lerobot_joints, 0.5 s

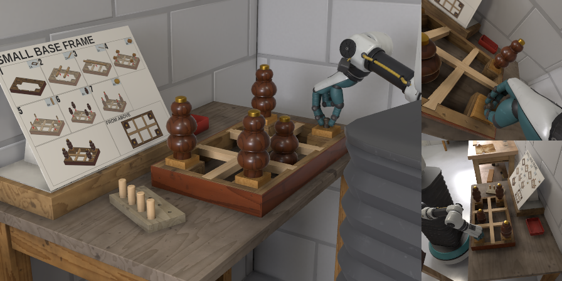R joints 23 19 86 25 -72 -11, 558 -338 84, -1 0 -100, 99 17 -1, 7, tips 16 33 124, 24 57 125, 6 55 125, -10 40 62, -21 39 56. Torso joints 404. Base. Camera -409 822 566, 73 -59 -34, -63 -78 -1
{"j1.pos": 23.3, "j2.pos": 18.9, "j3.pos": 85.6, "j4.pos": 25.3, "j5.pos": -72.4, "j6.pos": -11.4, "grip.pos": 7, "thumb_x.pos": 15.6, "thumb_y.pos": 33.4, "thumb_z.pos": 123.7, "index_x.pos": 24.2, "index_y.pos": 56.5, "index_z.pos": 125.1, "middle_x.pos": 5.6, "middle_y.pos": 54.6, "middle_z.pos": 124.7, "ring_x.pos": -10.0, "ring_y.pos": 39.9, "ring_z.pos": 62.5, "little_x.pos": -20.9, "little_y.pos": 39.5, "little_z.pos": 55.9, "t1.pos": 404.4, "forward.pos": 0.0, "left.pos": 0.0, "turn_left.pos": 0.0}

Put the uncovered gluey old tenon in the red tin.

{"j1.pos": 22.5, "j2.pos": 15.3, "j3.pos": 87.0, "j4.pos": 13.2, "j5.pos": -72.4, "j6.pos": 3.0, "grip.pos": 0, "thumb_x.pos": 15.6, "thumb_y.pos": 41.3, "thumb_z.pos": 121.7, "index_x.pos": 22.2, "index_y.pos": 51.5, "index_z.pos": 124.0, "middle_x.pos": 5.6, "middle_y.pos": 50.7, "middle_z.pos": 123.2, "ring_x.pos": -9.9, "ring_y.pos": 40.4, "ring_z.pos": 58.3, "little_x.pos": -20.8, "little_y.pos": 39.9, "little_z.pos": 52.7, "t1.pos": 404.4, "forward.pos": 0.0, "left.pos": 0.0, "turn_left.pos": 0.0}
